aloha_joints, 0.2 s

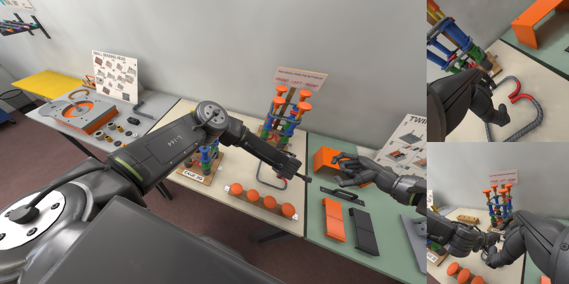R joints 93 88 -103 129 100 -25 42, 434 -204 277, -6 75 -66, 100 8 0, 24, tips 14 14 90, 14 64 91, 6 37 62, -9 34 55, -18 33 50. L joints 82 -5 -119 76 45 -59 106, 522 -128 62, -1 -9 -100, -100 3 1, 24, tips 14 -14 91, 13 -65 92, 5 -36 62, -8 -34 56, -18 -33 50. Torso joints 797. Base. Camera 124 28 642, 58 25 -78, 40 -92 0
[1.426, -0.096, -2.069, 1.321, 0.792, -1.022, 1.856, 0.29, 0.014, -0.014, 0.091, 0.013, -0.065, 0.092, 0.005, -0.036, 0.062, -0.008, -0.034, 0.056, -0.018, -0.033, 0.050, 1.616, 1.538, -1.804, 2.246, 1.751, -0.428, 0.731, 0.30, 0.014, 0.014, 0.090, 0.014, 0.064, 0.091, 0.006, 0.037, 0.062, -0.009, 0.034, 0.055, -0.018, 0.033, 0.050, 0.797, 0.000, 0.000, 0.000]

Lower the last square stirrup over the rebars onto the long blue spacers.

[1.323, -0.150, -2.023, 1.169, 0.748, -1.040, 1.788, 0.30, 0.013, -0.014, 0.091, 0.013, -0.065, 0.092, 0.005, -0.036, 0.062, -0.008, -0.034, 0.055, -0.017, -0.033, 0.050, 1.615, 1.536, -1.805, 2.245, 1.749, -0.426, 0.732, 0.30, 0.014, 0.014, 0.091, 0.014, 0.065, 0.091, 0.006, 0.037, 0.062, -0.009, 0.034, 0.055, -0.018, 0.033, 0.050, 0.798, 0.000, 0.000, 0.000]
